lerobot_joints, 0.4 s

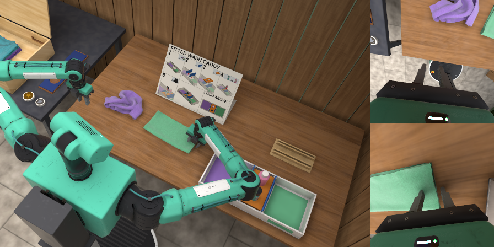R joints 77 45 -95 97 85 -68 57, 593 -199 18, 1 19 -98, -8 -98 -19, 43. L joints 118 70 -109 130 103 -90 59, 421 310 236, -1 -1 -100, 0 -100 1, 32. Torso joints 616. Base. Camera -264 -488 1562, 51 21 -84, 46 -89 6
{"right_j1.pos": 77.3, "right_j2.pos": 44.9, "right_j3.pos": -95.2, "right_j4.pos": 97.3, "right_j5.pos": 85.2, "right_j6.pos": -68.0, "right_j7.pos": 56.6, "right_grip.pos": 39, "left_j1.pos": 117.9, "left_j2.pos": 69.5, "left_j3.pos": -108.9, "left_j4.pos": 130.1, "left_j5.pos": 102.7, "left_j6.pos": -89.5, "left_j7.pos": 58.7, "left_grip.pos": 29, "t1.pos": 616.1, "forward.pos": 0.0, "left.pos": 0.0, "turn_left.pos": 0.0}

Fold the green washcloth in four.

{"right_j1.pos": 77.2, "right_j2.pos": 44.7, "right_j3.pos": -95.3, "right_j4.pos": 97.0, "right_j5.pos": 85.2, "right_j6.pos": -68.0, "right_j7.pos": 56.0, "right_grip.pos": 33, "left_j1.pos": 117.9, "left_j2.pos": 69.5, "left_j3.pos": -108.9, "left_j4.pos": 130.0, "left_j5.pos": 102.8, "left_j6.pos": -89.6, "left_j7.pos": 58.7, "left_grip.pos": 29, "t1.pos": 615.8, "forward.pos": -0.1, "left.pos": 0.0, "turn_left.pos": 0.0}
